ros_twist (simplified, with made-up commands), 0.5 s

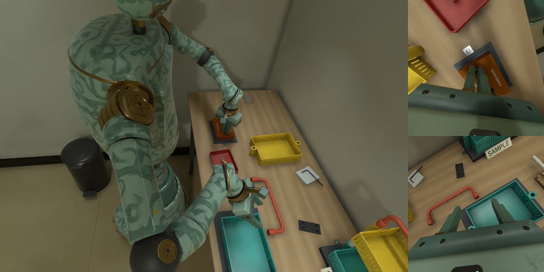R 434 -322 141, 63 -13 -77, -19 -98 1, 69. L 369 130 58, 1 -2 -100, -80 61 -2, 7. Base. Camera 209 -665 861, 5 68 -73, 100 0 7

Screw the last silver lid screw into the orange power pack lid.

right_twist: {linear: {x: 0.000, y: 0.000, z: 0.000}, angular: {x: 0.00, y: 0.00, z: 0.00}}
right_gripper: {position: 0.069}
left_twist: {linear: {x: -0.002, y: 0.002, z: 0.007}, angular: {x: 0.00, y: 0.00, z: 0.00}}
left_gripper: {position: 0.000}
cmd_vel: {linear: {x: 0.000, y: 0.000}, angular: {z: 0.000}}
